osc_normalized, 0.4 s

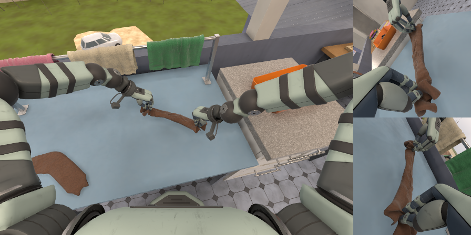R 440 -93 932, -1 0 -100, 73 69 -1, 0, tips 12 30 105, 18 42 105, 3 41 105, -10 38 102. L 525 133 934, 0 1 -100, -14 99 1, 0, tips 18 -40 101, 19 -52 107, 5 -40 104, -10 -38 102. Base. Head 0 57. Camera 126 -2 1477, 54 0 -84, 0 -100 0

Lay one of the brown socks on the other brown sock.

[0.002, 0.000, -0.001, 0.000, 0.000, 0.000, 1.00, 0.000, 0.000, 0.000, 0.000, 0.000, 0.000, 0.000, 0.000, 0.000, 0.000, 0.000, 0.000, 0.002, 0.000, -0.001, 0.000, 0.000, 0.000, 1.00, 0.000, 0.000, 0.000, 0.000, 0.000, 0.000, 0.000, 0.000, 0.000, 0.000, 0.000, 0.000, -0.219, 0.609, 0.074, 0.000, 0.000]
